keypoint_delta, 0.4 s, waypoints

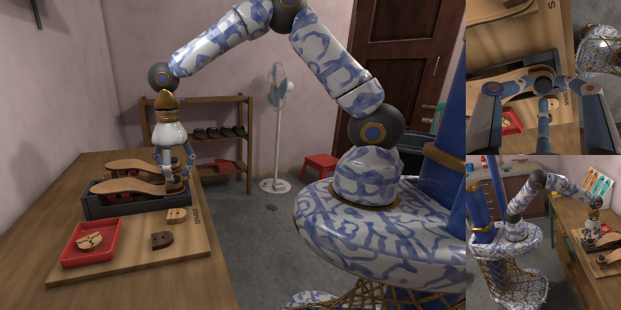R -166 279 599, 0 100 0, 87 0 -49, 43, tips 0 -29 146, 25 15 146, -26 15 146. Base. Camera 375, 0 35 94, 100 1 0

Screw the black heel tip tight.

R500503499504500464494500537t500507501i494497500m506496500
